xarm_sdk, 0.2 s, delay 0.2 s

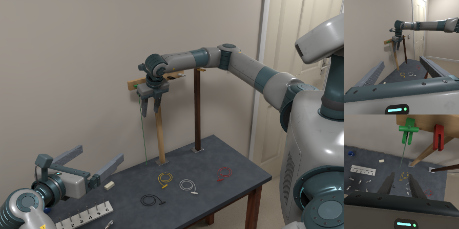R 651 -423 437, 27 -25 -93, -67 -74 0, 50. L 638 45 548, -12 -98 -16, -99 12 1, 128. Camera 257 592 1003, 24 -85 -48, -97 -25 -5
right.set_servo_cartesian([651.1, -423.4, 436.6, 179.8, -21.8, -42.1])
right.set_gripper_position(331)
left.set_servo_cartesian([637.5, 45.1, 547.9, 177.9, -80.5, -94.7])
left.set_gripper_position(850)

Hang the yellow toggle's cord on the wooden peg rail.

right.set_servo_cartesian([633.9, -417.4, 322.0, 179.8, -21.6, -39.2])
left.set_servo_cartesian([637.5, 45.0, 547.9, 178.2, -80.6, -95.0])
